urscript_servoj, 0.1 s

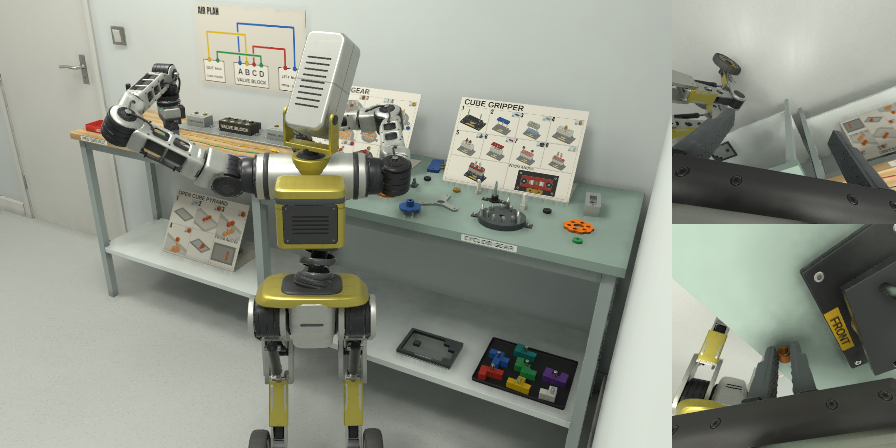R joints 104 6 -101 86 -65 94 38, 373 6 23, -22 -18 -96, 64 -77 0, 15. L joints 22 122 -1 106 -54 102 -52, 286 425 207, 0 0 -100, 91 41 0, 110. Torso joints 287. Base. Camera -1481 -48 778, 90 -1 -43, -1 -100 0
servoj([1.8207, 0.1022, -1.7630, 1.5082, -1.1346, 1.6476, 0.6610]) # right
rq_move(220) # right
servoj([0.3840, 2.1337, -0.0188, 1.8556, -0.9430, 1.7758, -0.9091]) # left
rq_move(0) # left
set_torso([0.287])
set_base([0.000, 0.000, 0.0000])

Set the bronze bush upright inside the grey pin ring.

servoj([1.8621, 0.2048, -1.7245, 1.6865, -1.2400, 1.5062, 0.6880]) # right
rq_move(227) # right
servoj([0.3828, 2.1343, -0.0178, 1.8553, -0.9424, 1.7759, -0.9089]) # left
